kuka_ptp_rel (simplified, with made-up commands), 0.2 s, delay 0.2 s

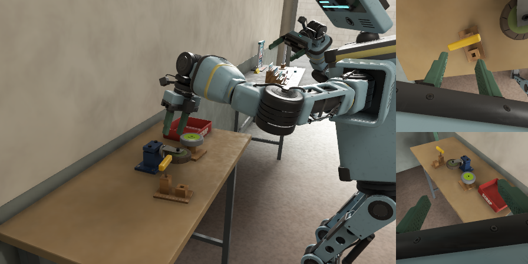R joints 84 39 -32 135 -97 72 4, 385 -55 416, 37 83 -41, 92 -27 28, 110. L joints 103 77 -76 94 -105 95 1, 471 557 227, 17 21 -96, -22 -94 -25, 46. Torso joints 477. Base. Camera -107 1252 593, 53 -76 -38, -81 -58 3

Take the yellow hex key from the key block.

L: PTP_REL {A1 -2.31, A2 -2.45, A3 -0.82, A4 -7.65, A5 4.00, A6 -1.45, A7 -24.18}
